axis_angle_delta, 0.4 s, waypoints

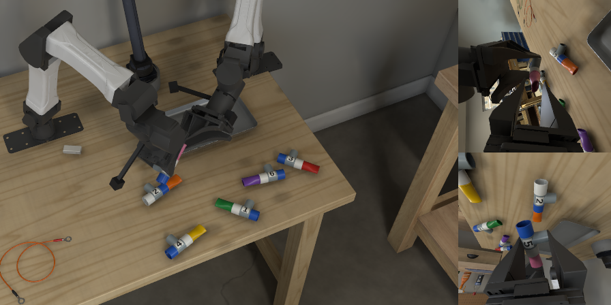R 370 -89 901, -11 41 -91, -85 -51 -13, 45. L 335 -25 932, 52 -76 -40, -7 43 -90, 34. Camera 1245 -395 2139, -54 30 -78, 44 90 4

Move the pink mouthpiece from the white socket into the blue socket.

right position: 0.0 0.0 0.0; gripper: 4.0
left position: 0.0 0.0 -0.1; rotation: 0.44 -0.32 0.84 0.3; gripper: 0.7
